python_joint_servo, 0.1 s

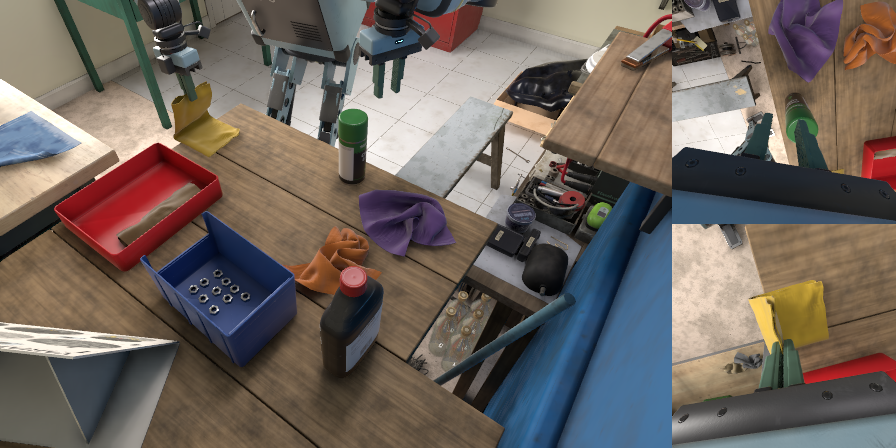R joints 149 14 -133 103 -59 48 80, 483 -62 114, 3 11 -99, 24 96 11, 3. L joints 133 69 -88 94 97 -106 78, 484 450 254, 1 0 -100, 79 -62 1, 30. Torso joints 401. Base. Camera 1253 669 750, -60 -26 -75, -39 92 -1
right.servo_j([2.608, 0.238, -2.326, 1.798, -1.035, 0.830, 1.404])
right.gripper.move(0.003)
left.servo_j([2.313, 1.208, -1.530, 1.642, 1.688, -1.847, 1.357])
left.gripper.move(0.030)
torso.move(0.401)
base.move(0.000, 0.000, 0.000)

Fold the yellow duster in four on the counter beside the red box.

right.servo_j([2.546, 0.150, -2.269, 1.687, -1.048, 0.965, 1.439])
right.gripper.move(0.000)
left.servo_j([2.318, 1.207, -1.528, 1.641, 1.689, -1.851, 1.357])
torso.move(0.400)
